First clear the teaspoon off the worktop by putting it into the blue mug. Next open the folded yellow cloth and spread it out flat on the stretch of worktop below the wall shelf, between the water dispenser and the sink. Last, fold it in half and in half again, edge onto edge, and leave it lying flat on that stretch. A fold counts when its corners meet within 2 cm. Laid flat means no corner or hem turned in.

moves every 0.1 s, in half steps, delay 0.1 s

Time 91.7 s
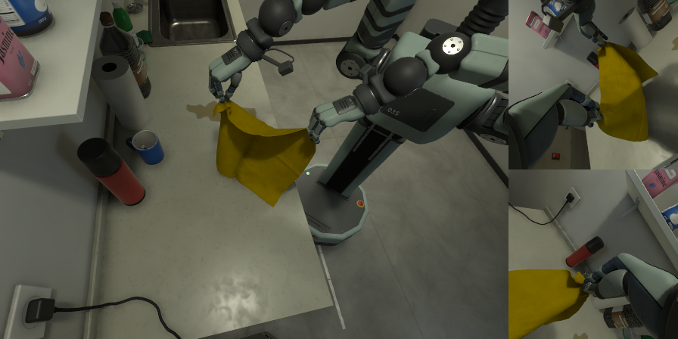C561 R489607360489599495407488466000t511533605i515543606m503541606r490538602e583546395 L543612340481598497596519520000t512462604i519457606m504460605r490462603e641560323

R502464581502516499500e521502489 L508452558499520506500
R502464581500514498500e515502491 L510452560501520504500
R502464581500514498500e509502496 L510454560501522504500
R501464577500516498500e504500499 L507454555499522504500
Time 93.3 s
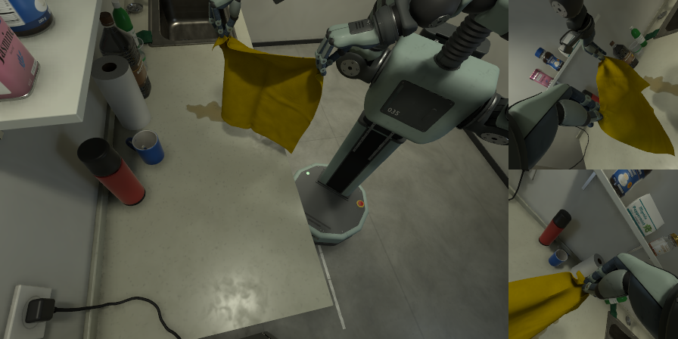C561 R489589393491600499401491487000t511533605i515543606m503541606r490538602e589545395 L544587365476597502597524492000t512462604i519457606m504460605r490462603e645554334

hold
hold
hold
hold
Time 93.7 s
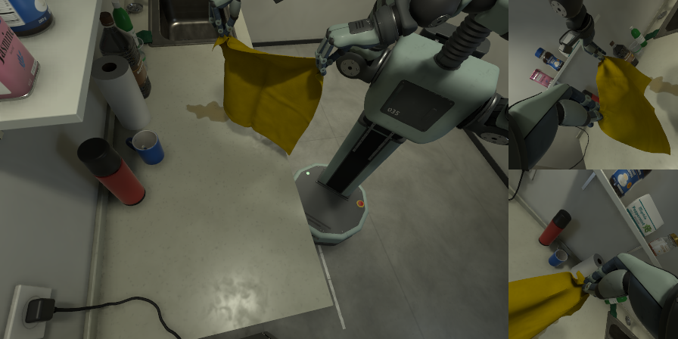C561 R489589393491600499401491487000t511533605i515543606m503541606r490538602e589545395 L544587365476597502597524492000t512462604i519457606m504460605r490462603e645554334

hold
hold
hold
hold
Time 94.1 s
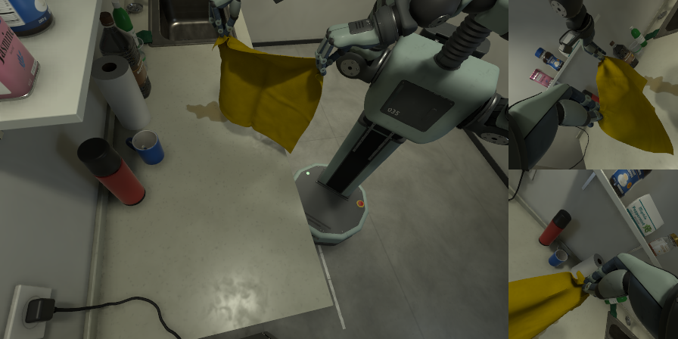C561 R489589393491600499401491487000t511533605i515543606m503541606r490538602e589545395 L544587365476597502597524492000t512462604i519457606m504460605r490462603e645554334

hold
hold
hold
hold
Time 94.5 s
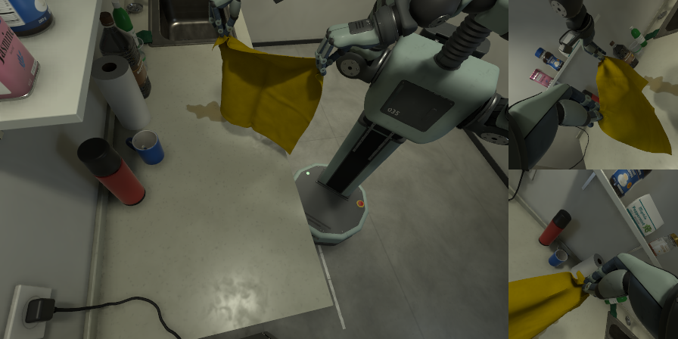C561 R489589393491600499401491487000t511533605i515543606m503541606r490538602e589545395 L544587365476597502597524492000t512462604i519457606m504460605r490462603e645554334

hold
hold
hold
hold
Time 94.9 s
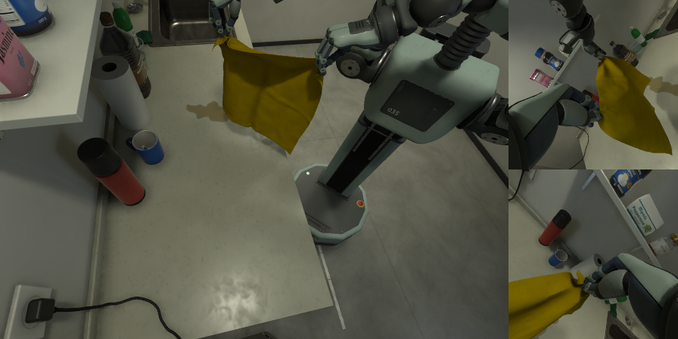C561 R489589393491600499401491487000t511533605i515543606m503541606r490538602e589545395 L544587365476597502597524492000t512462604i519457606m504460605r490462603e645554334

hold
hold
hold
hold
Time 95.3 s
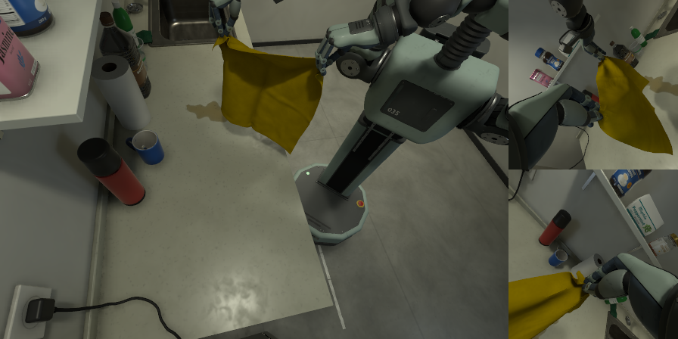C561 R489589393491600499401491487000t511533605i515543606m503541606r490538602e589545395 L544587365476597502597524492000t512462604i519457606m504460605r490462603e645554334

hold
hold
hold
hold
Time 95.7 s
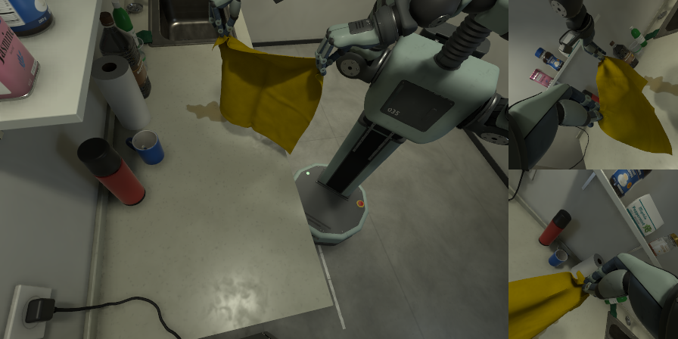C561 R489589393491600499401491487000t511533605i515543606m503541606r490538602e589545395 L544587365476597502597524492000t512462604i519457606m504460605r490462603e645554334

hold
hold
hold
hold
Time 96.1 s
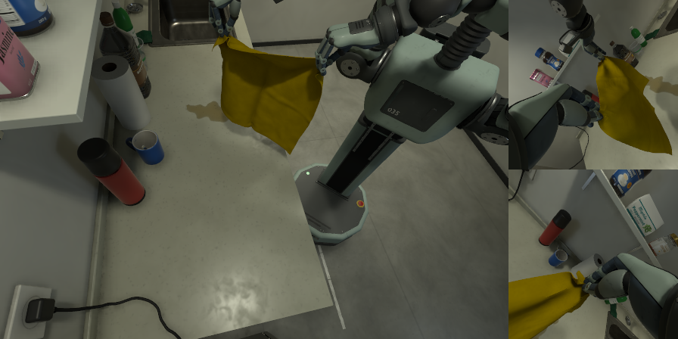C561 R489589393491600499401491487000t511533605i515543606m503541606r490538602e589545395 L544587365476597502597524492000t512462604i519457606m504460605r490462603e645554334

hold
hold
hold
hold
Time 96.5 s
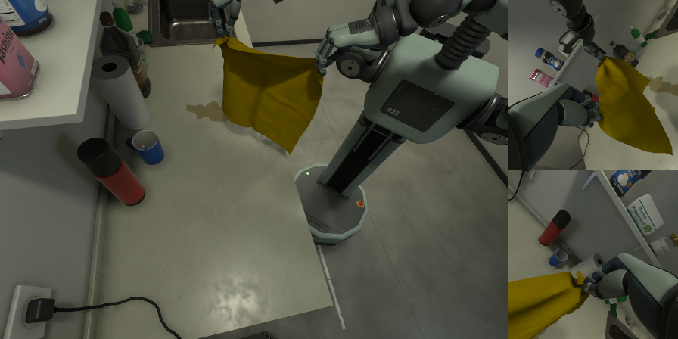C561 R489589393491600499401491487000t511533605i515543606m503541606r490538602e589545395 L544587365476597502597524492000t512462604i519457606m504460605r490462603e645554334

hold
hold
hold
hold
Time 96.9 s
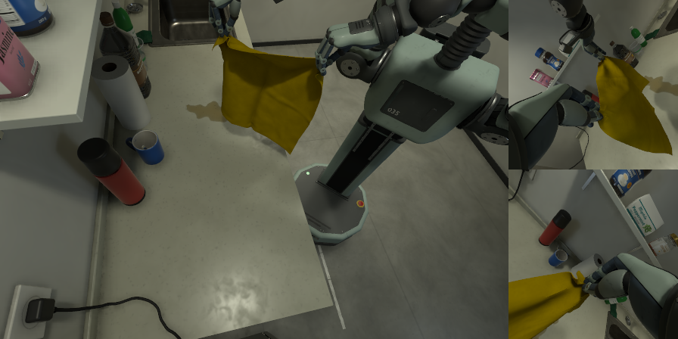C561 R489589393491600499401491487000t511533605i515543606m503541606r490538602e589545395 L544587365476597502597524492000t512462604i519457606m504460605r490462603e645554334

hold
hold
hold
hold
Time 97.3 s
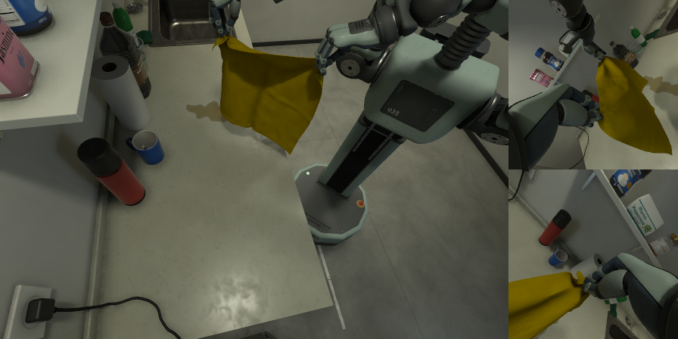C561 R489589393491600499401491487000t511533605i515543606m503541606r490538602e589545395 L544587365476597502597524492000t512462604i519457606m504460605r490462603e645554334

hold
hold
hold
hold
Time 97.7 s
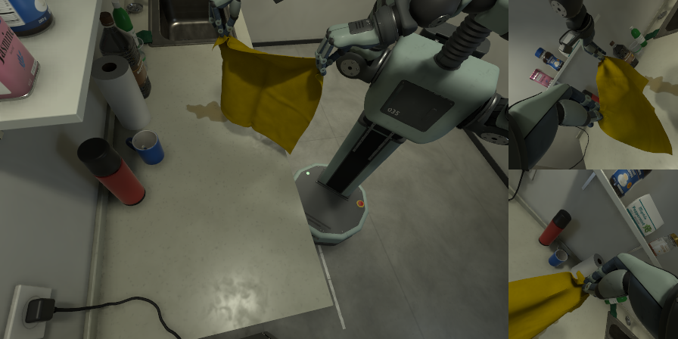C561 R489589393491600499401491487000t511533605i515543606m503541606r490538602e589545395 L544587365476597502597524492000t512462604i519457606m504460605r490462603e645554334

hold
hold
hold
hold
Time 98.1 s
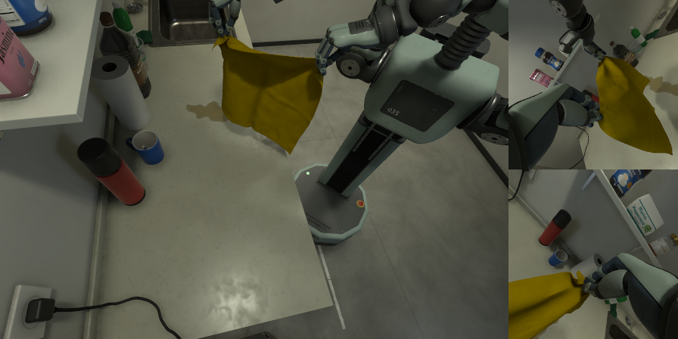C561 R489589393491600499401491487000t511533605i515543606m503541606r490538602e589545395 L544587365476597502597524492000t512462604i519457606m504460605r490462603e645554334

hold
R504500501 L504502501
R504512499e499516498 L504514501e498516500
R504530499e499534498 L504530501e498534500
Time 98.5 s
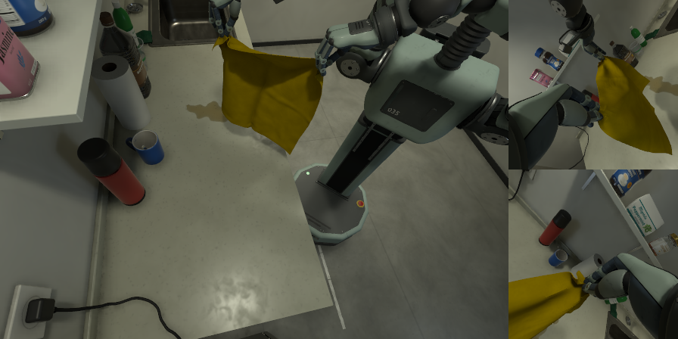C561 R489590393491600499401491487000t511533605i515543606m503541606r490538602e589545395 L544588365476597502597524492000t512462604i519457606m504460605r490462603e645554334

R504542501e499544498 L502542500e498544500
R502548500e497544497 L502548500e499544498
R502550500e497542497 L504550501e499544496
R504542501e498540500 L504542501e499542498
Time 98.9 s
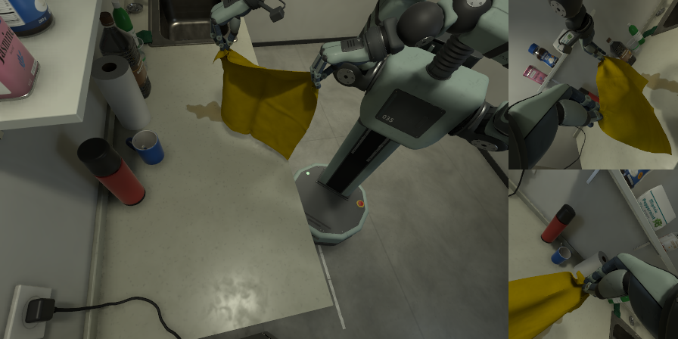C561 R488600393491600499401491487000t511533605i515543606m503541606r490538602e589553395 L544598365476597502597524492000t512462604i519457606m504460605r490462603e645562333

R506526501e500540502 L504528501e500540502
R506508501e499526504 Le501526504
hold
hold
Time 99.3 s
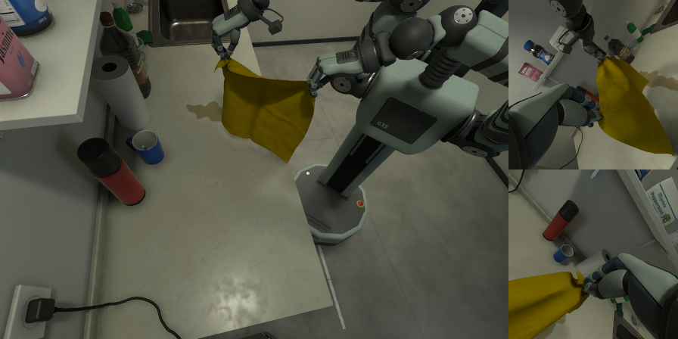C561 R489605393491600499401491487000t511533605i515543606m503541606r490538602e590561395 L544603365476597502597524492000t512462604i519457606m504460605r490462603e645569334

R502500500
hold
hold
hold
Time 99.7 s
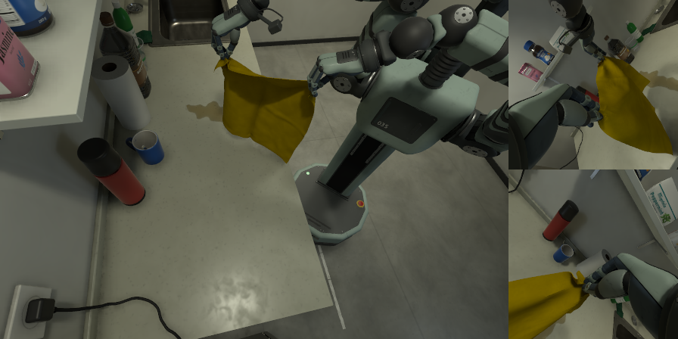C561 R488605393491600499401491487000t511533605i515543606m503541606r490538602e589561395 L544603365476597502597524492000t512462604i519457606m504460605r490462603e645569334

hold
hold
hold
hold
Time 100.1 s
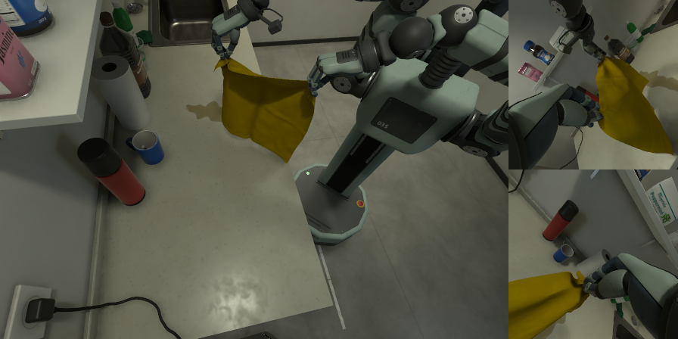C561 R489605393491600499401491487000t511533605i515543606m503541606r490538602e589561395 L544603365476597502597524492000t512462604i519457606m504460605r490462603e645569334

hold
Le490508489
Le485514484
R500500494 L500502494500500502500
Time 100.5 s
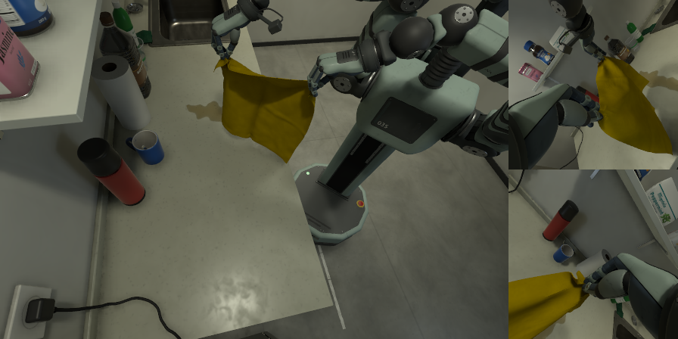C561 R489605393491600499401491487000t511533605i515543606m503541606r490538602e589561395 L544603365476597502597524492000t512462604i519457606m504460605r490462603e644570333

R491504479e485508478 L491506479500498502500
R484508465e477510469 L484510465499496504500e487514484
R482512458e476510473 L479512460499494504500e486516480
R480514456e476508480 L478514455501494504500
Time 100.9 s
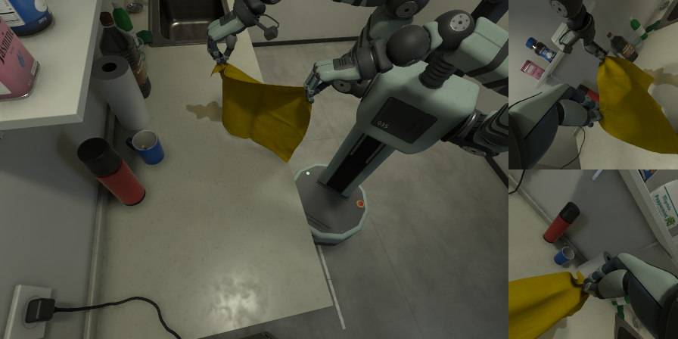C561 R486606388491600499401491487000t511533605i515543606m503541606r490538602e587562392 L541605360474597501596526494000t512462604i519457606m504460605r490462603e642572330

R480516456498498501500e474510479 L480516456500494506500
R479518453e474510479 L481518454500492506500
R479518451500498502500 L481520454500492506500
R479518451500498502500 L479520451499492506500
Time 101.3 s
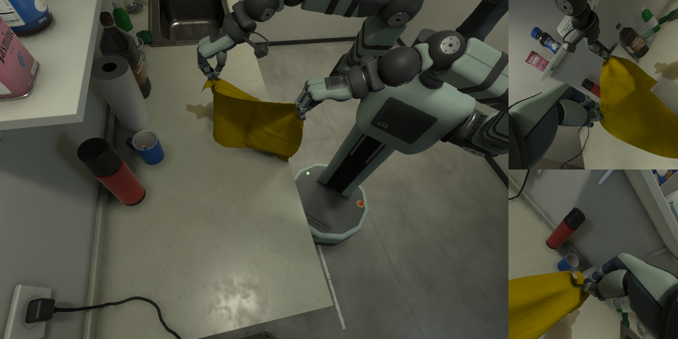C561 R480610378491600498401491486000t511533605i515543606m503541606r490538602e582564387 L536608350470596500596530499000t512462604i519457606m504460605r490462603e640576325

R481522452500496502500 L479522451499494506500
R479528451500496502500 L479528451500492508500
R474536446499496504500 L476540447500490508500
R472546439499496504500 L474550440499488510500
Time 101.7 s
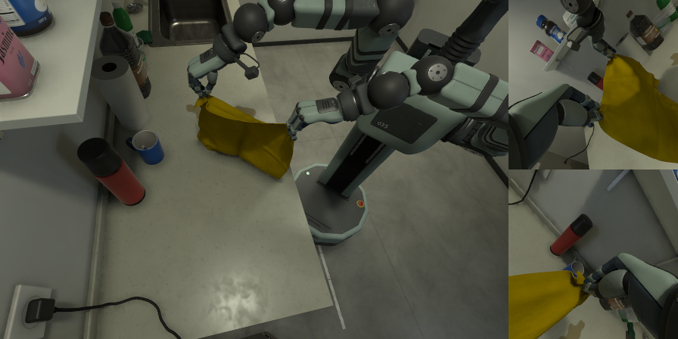C561 R475616367490599498402489484000t511533605i515543606m503541606r490538602e576567383 L530614339466594498594534504000t512462604i519457606m504460605r490462603e638579321

R473556435499496506500 L471558435499488510500
R471560435499496506500 L472564433499486510500
R471560435499494506500 L473564435497486512500
R473560435499494506500 L472564437497486512500e478552472
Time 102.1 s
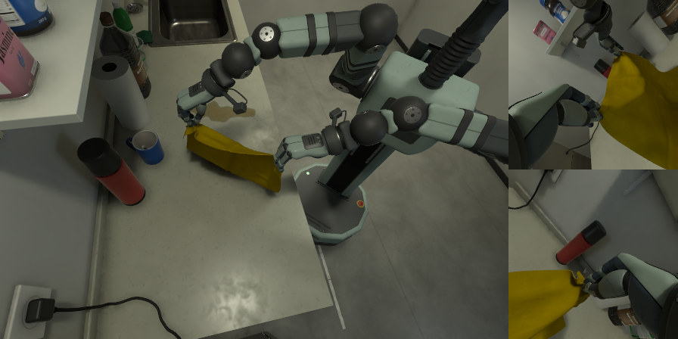C561 R468628353486599497403486481000t511533605i515543606m503541606r490538602e569573376 L523627324460591494590541513000t512462604i519457606m504460605r490462603e635587315

R474562438499496506500 L472566439499486510500
R474564440499496506500 L474570440499488510500
R473570442499494506500 L475572442498490510500
R475574442499492506500 L477574445498490508500
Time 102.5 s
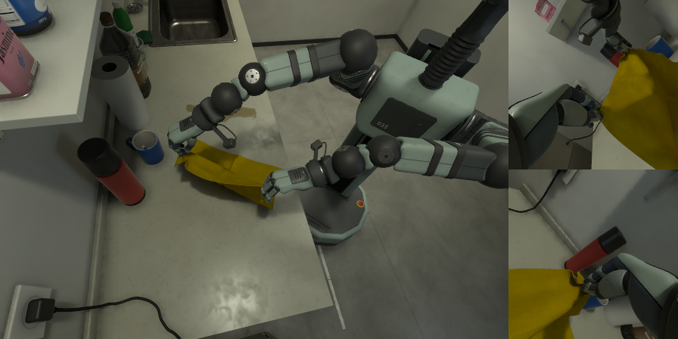C561 R461642339482598496404482477000t511533605i515543606m503541605r490538602e562582369 L516642311454588489585548520000t512462604i519457606m504460605r490462603e630597310

R476576447496492507500 L476576447498490508500
R478576449496494507500 L476578449498490508500e474576489
R480578450498494508500 L478578449496492507500e473582493
R480576450498492508500 L480576450496492507500e470578503
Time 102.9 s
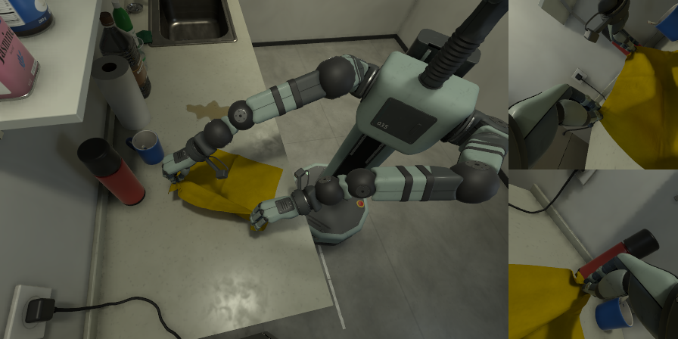C561 R455659327478597493406477473000t511533605i515543606m503541605r490538602e554594363 L510659299450585484581552526000t512462604i519457606m504460605r490462603e625611307

R480574450498492508500 L480574450498490508500e472576514
R480562456496494507500 L480564456499492506500e472572522
R485552463497496505500 L483552463499494504500e473570526
R488540466497496505500 L487540468499494504500
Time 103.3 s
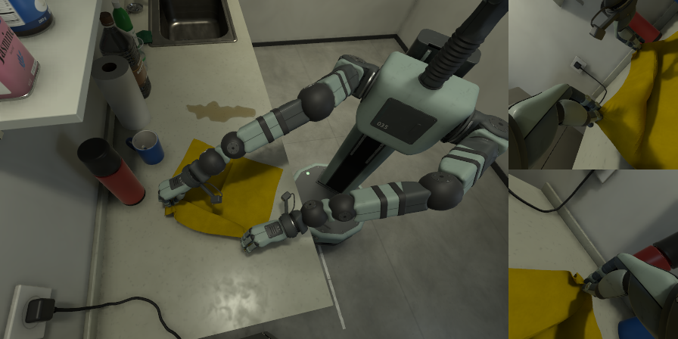C561 R449674317474596491409472469000t511533605i515543606m503541605r490538602e547609359 L505674289448583480577556529000t512462604i519457606m504460605r490462603e619626309

R489536468498496508500 L489538468497494505500
R492532473499496506500 L484522482497498505500
R496524484499498504500 L484504496497500505500e475564549
R500518494497498503500 L498508493499498504500e485558542
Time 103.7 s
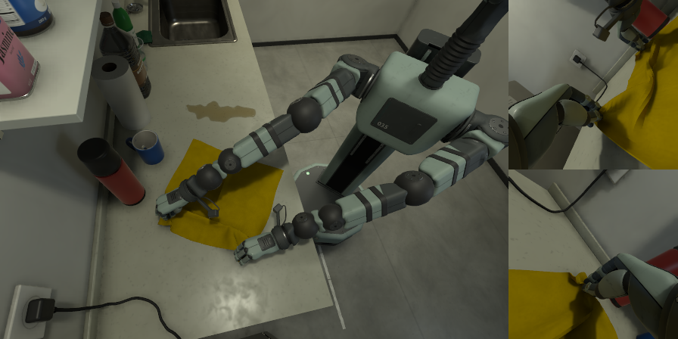C561 R446682310470595489411469467000t511533605i515543606m503541605r490538602e542620359 L500680283445581478575559530000t512462604i519457606m504460605r490462603e614639316

R503510497 L518524480500494498500e493542529
L519518488e495518513
Le497504503
R503498503
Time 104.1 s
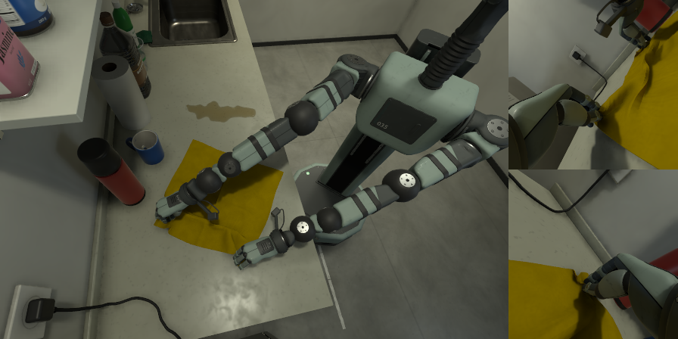C561 R446684309469594488412467466000t511533605i515543606m503541605r490538602e542624359 L501684281446581477574559532000t512462604i520457606m504460605r490462603e612647322

hold
hold
hold
hold
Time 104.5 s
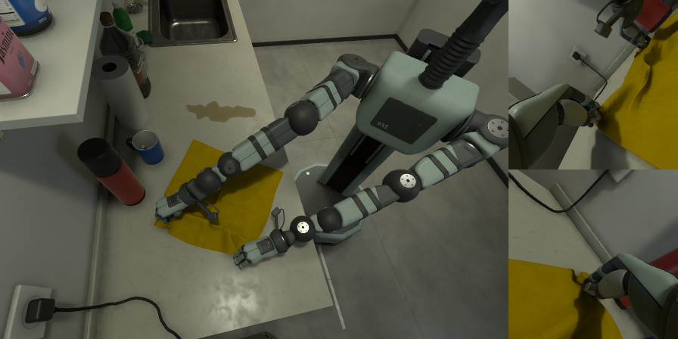C561 R446684309469594488412467466000t511533605i515543606m503541605r490538602e541624359 L501684281446581477574559532000t512462604i520457606m504460605r490462603e612647322

hold
hold
hold
L511496499
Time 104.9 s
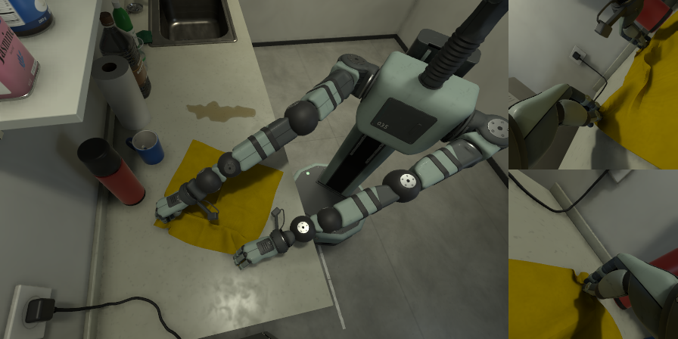C561 R446684309469594488412467466000t511533605i515543606m503541605r490538602e541624359 L501684281446581477574559532000t512462604i520457606m504460605r490462603e612647322

R502498500 L516496496
R500498498 L517498496
L517498496
R502498499 L516498496
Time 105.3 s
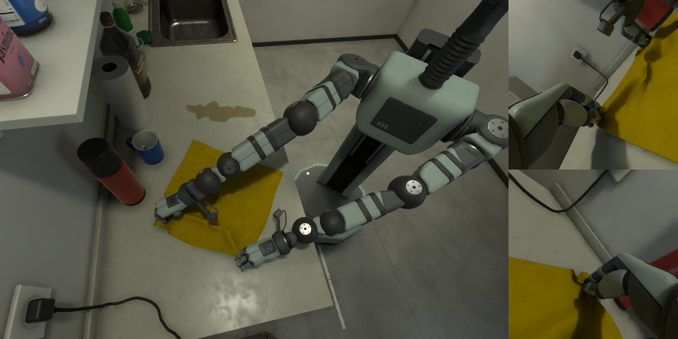C561 R445684309469594488412467466000t511533605i515543606m503541605r490538602e541624359 L502684280446581477574559532000t512462604i520457606m504460605r490462603e615647317

R500498498 L516496496
R500498498 L516496496
R502498499 L516498494
hold
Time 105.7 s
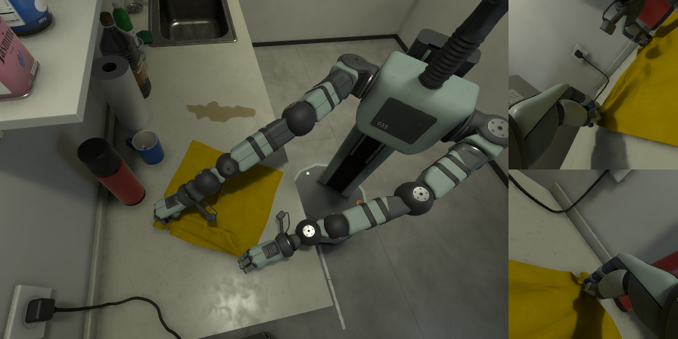C561 R445684308469594488412467466000t511533605i515543606m503541605r490538602e540626360 L504684278446581477574559531000t512462604i520456606m504460605r490462603e618647312

R504498501
hold
hold
hold
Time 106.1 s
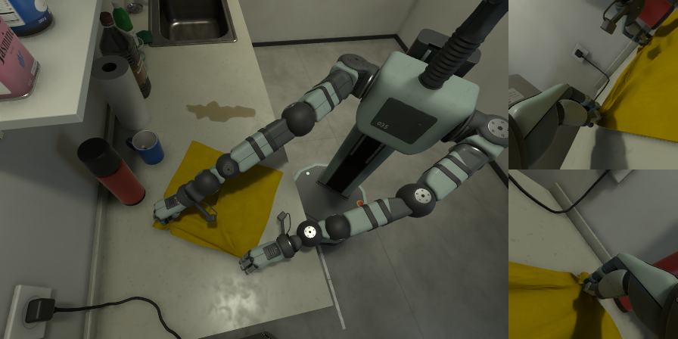C561 R445684308469594488412467466000t511533605i515543606m503541605r490538602e540626360 L505684278446581477574559532000t512462604i520456606m504460605r490462603e619647311

Rt502513495i502491496m500499498r499504500 Lt502491496i498507497m500499499r499496500
Rt502499499i502504500m500510500r499511501 Lt501505500i499494500m500493501r499485502
Rt501486499i502516500m500520501r499519501 Lt501518501i499484500m500483502r499481500
Rt500482500i500519500m500516501r500518500 Lt501521501i500482500m500480502r500484500
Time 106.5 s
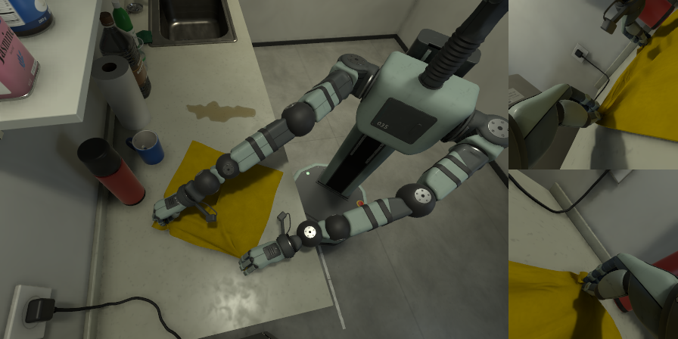C561 R444684308469594488412467466000t512533605i517544606m503544605r489542603e540626360 L505684278446581477574559532000t511462604i519455606m503457605r489457603e619647311

Rt500481500m500512500r501511499 Lt501519500i499486499m500487500r501491499
Rt500484500m500505499r501508499 L506498501i499494500m500493499r501492499
Rt500487500 Lt500510500i499498500r501495499
Rt500489500 Lt500509500
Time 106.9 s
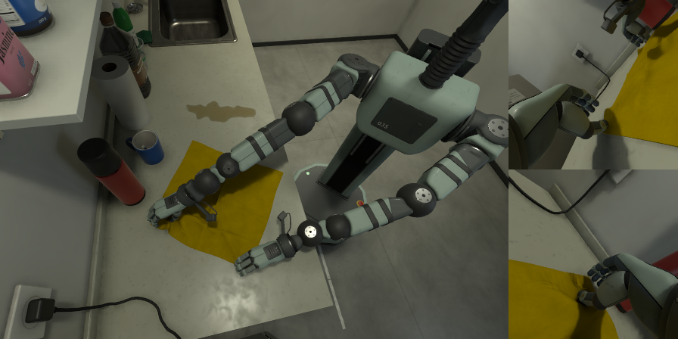C561 R444683308469594488412467466031t513518604i517562606m503562606r489560602e540626360 L505683278446581477574559531028t513479604i518438605m503439606r489440603e619647311

R504504501502500499500 Lt499509501
Rr500501500 Lt499509501
R507492504500500498500 L509488504503500495500t499510501
R511472505501500494500t500495501 L513470505505500489500
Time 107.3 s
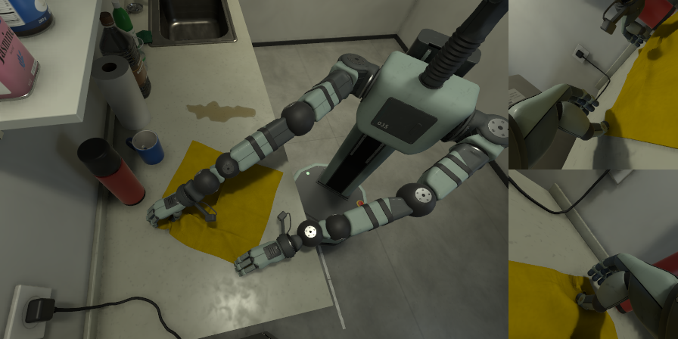C561 R444683308470595488412468466037t513513603i517563606m503562605r490563602e539626360 L505683278446581477574559532032t513482604i518437606m503438605r490437602e619647311

R513454505503500495500t499498501 L517454504505500489500
R513446505503498495500t500505501 L517448506505500489500t500498500
R511462505t500507500 L515462508504500493500t501495500
R507484504500500498500t500506500 L509482504t501494500
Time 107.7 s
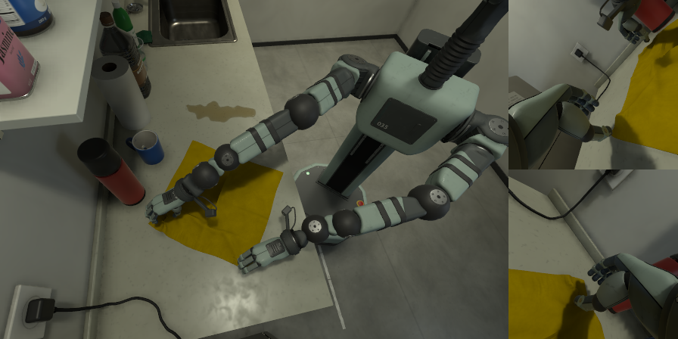C561 R446674308474596490411472465039t513511605i517563606m503562605r490563602e541619360 L507674279453586480579551534039t512489604i518437606m503438605r490437602e621639307

L504498501500500498500
Lt500498500
L504498501
hold
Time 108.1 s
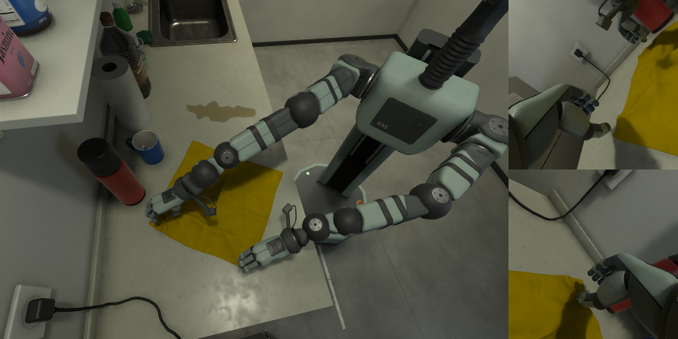C561 R446674309475596490410473465034t513516604i517563606m503562605r490563602e541618361 L507674279454587481580550534034t513484605i518437606m503438605r490437602e621637307

hold
R504496501
R504496501
R506496501
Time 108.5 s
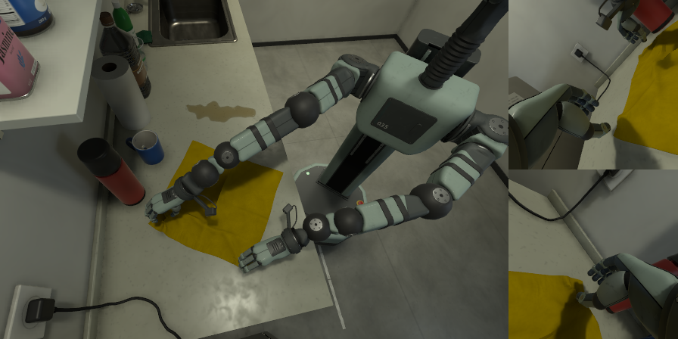C561 R446674309475596490410473465034t513516604i517563606m503562605r490563602e541618361 L508674279454587480580550534034t513484605i518437606m503438605r490437602e621637307

hold
hold
hold
R510494527502488499500t500502500i500497500m500498500r500497500 L514494526501504496500t500498500i500503500m500503500r500502500
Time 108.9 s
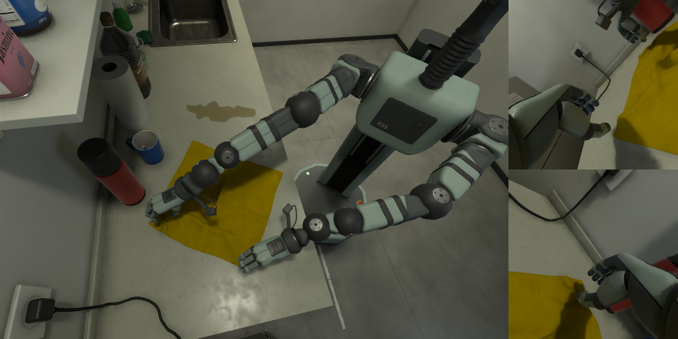C561 R447674309475596490410473465034t513516604i517563606m503562605r490563602e541618361 L508674279454587480580550534034t513484605i518437606m503438605r490437602e621637307

R517490554505476497500m500499500 L524490551502508490500t500497500m500501500r500503500
R522484567505470497500t500507499i500495499m500498500 L533486566503510488500t500492499i500505499m500503499
R523484572505468495500t500502500i500499500 L534486570503510486500t500498500i500501500m500501500e514490485
R521488573508466494500t500503500i500497500 L532488570503510486500e508490492
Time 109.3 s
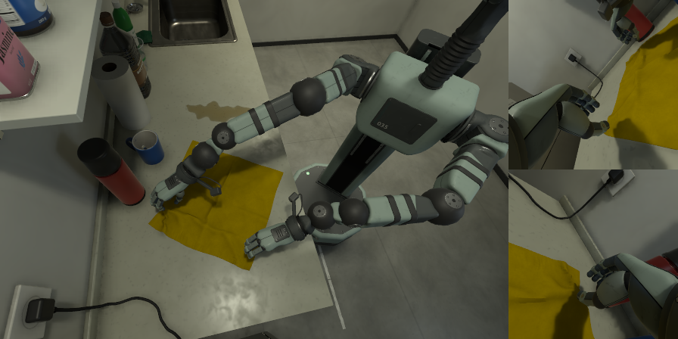C561 R450672319478597489417476449027t513520604i517559605m503561605r490560602e542608363 L512672289459590484585544530026t513479604i518441605m503440605r490440602e625635303

R519490571507466496500t500499500i500501500m500499500e481476534 L528490569504510484500i500499500e502488499
R520490569507466496500t500499500e477478535 L528492569504510484500e498488500
R519486571505466495500e469482540 L529490571503510486500e495486505
R519496571506466493500 L530496569503510486500e490490506
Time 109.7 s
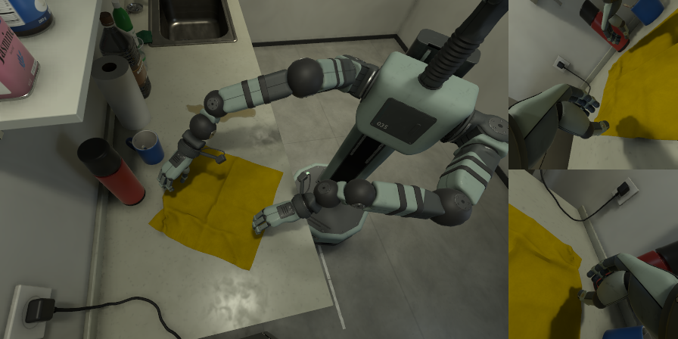C561 R454670334484598490432482429027t513520604i517559605m503560605r490560602e539601370 L519671305468594489591534524028t513481605i518441605m503440605r490440602e626632301

R517496570507466496500 L526496570503512486500e489490512
R515500570507466496500 L524500570503512486500e484492515
R515502570505466495500 L526502568503510486500e482494516
R515502570505466495500 L524504570503510486500e479494519
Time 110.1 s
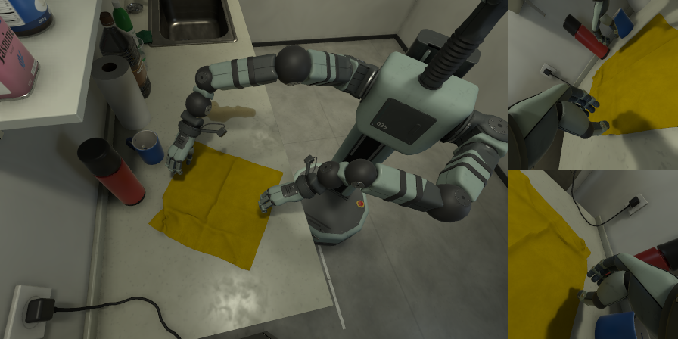C561 R457671349490599492451488413028t513519604i517560605m503560605r490560602e533600380 L524671319477597493596524518028t513481605i518441605m503440605r490440602e625630303

R513504569505466495500 L522506569503510486500e478494523
R513510569507466496500e460522570 L522510569503512486500e480498524
R511512569507468496500e464520578 L522512567503512486500
R512508567505466495500e466526584 L522512569503510486500
